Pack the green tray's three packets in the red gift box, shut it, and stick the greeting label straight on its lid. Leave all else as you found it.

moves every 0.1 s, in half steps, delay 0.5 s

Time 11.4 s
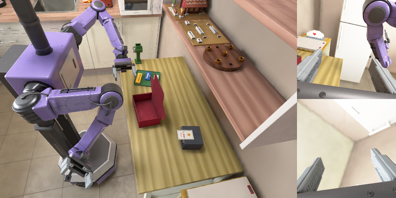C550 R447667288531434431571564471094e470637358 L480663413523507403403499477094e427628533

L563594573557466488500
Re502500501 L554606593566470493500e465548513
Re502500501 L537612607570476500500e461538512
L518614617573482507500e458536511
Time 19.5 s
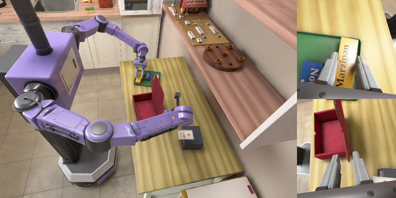C550 R536690380484576563597500524026e466640316 L496730489493585448401500514036e425649534

L521474369498468499500
L524482374498480499500e560516471
L523490392e561520467
L518494420
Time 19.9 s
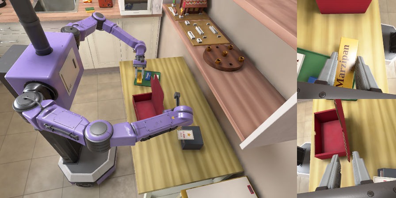C550 R536690379484576563597500524026e466640316 L497722474503585448400500494036e423647535

L511496451500498500500
L504498476
hold
hold
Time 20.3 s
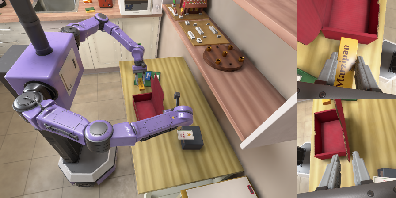C550 R536690379484576563597500524026e466640316 L501718453512585449403500477036e432649531

L500500500
hold
L501500498
L503500490
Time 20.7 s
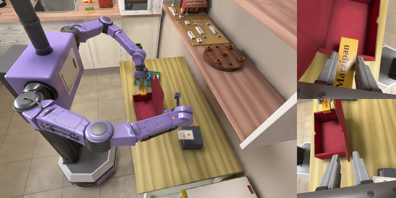C550 R536690379484576563597500524026e466640316 L503718444513585449403500476036e436650528

L506500477
L511500453
L517500428
L524500403
L528502387498500499500
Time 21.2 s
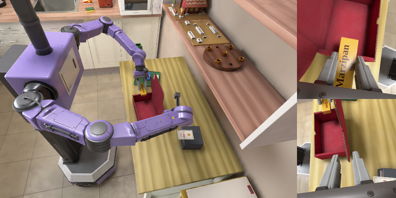C550 R536690379484576563597500524026e466640316 L503718444513585449403500476036e437650528

L529512384
L526530387
L521558406
L515584428
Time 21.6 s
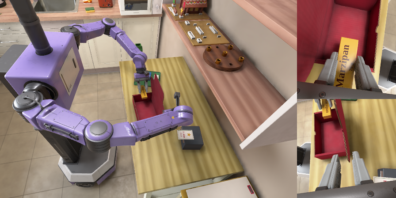C550 R536690380484576563597500524026e466640316 L505718434513585449403500476036e444651523

L511592453
L506586469e510550457
L505566483
L503546488
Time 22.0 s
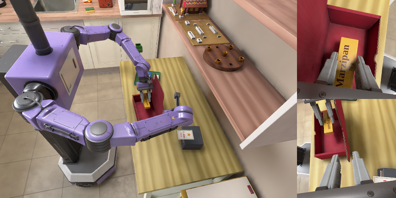C550 R536690379484576563597500524026e466640316 L510724414512585448403500476036e455655510

L502524494
L501510498500500500516
hold
hold
